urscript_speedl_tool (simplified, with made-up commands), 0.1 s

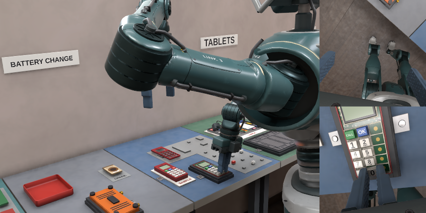R 205 541 1132, -17 98 -4, 78 16 60, 13. L -8 190 809, 1 100 0, 45 -1 89, 110. Base. Camera 1401, -1 26 97, 100 4 0

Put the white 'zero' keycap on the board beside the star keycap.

right: speedl(in_tool([-0.003, 0.003, -0.001, 0.00, 0.00, 0.00]), a=5)
right: rq_move(191)
left: speedl(in_tool([0.000, 0.000, 0.000, 0.00, 0.00, 0.00]), a=5)
left: rq_move(0)
set_base([0.000, 0.000, 0.00])
